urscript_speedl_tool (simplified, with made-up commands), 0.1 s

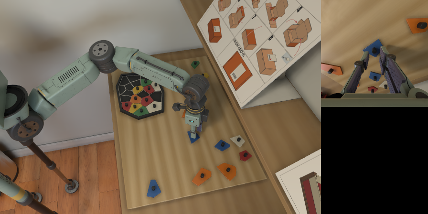R 135 802 490, 10 99 -4, 38 0 93, 26. Base. Camera 859, 0 80 61, 100 0 0

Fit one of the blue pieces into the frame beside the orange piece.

speedl(in_tool([0.001, 0.000, 0.055, 0.00, 0.00, 0.00]), a=5)
rq_move(200)
set_base([0.000, 0.000, 0.00])
